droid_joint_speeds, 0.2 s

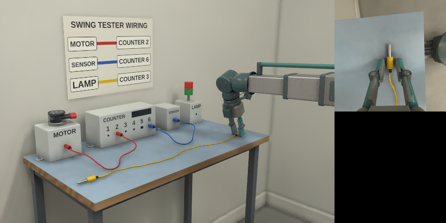R joints -4 88 97 116 -20 -90 97, 718 -28 20, -1 -34 -94, -100 4 0, 25. Torso joints 571. Base. Camera -83 1112 426, 71 -66 -23, -68 -73 0

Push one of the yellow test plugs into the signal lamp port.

[0.00, 0.00, 0.000, 0.000, 0.00, 0.00, 0.00, 1.00, 0.000, 0.000, 0.000, 0.00]
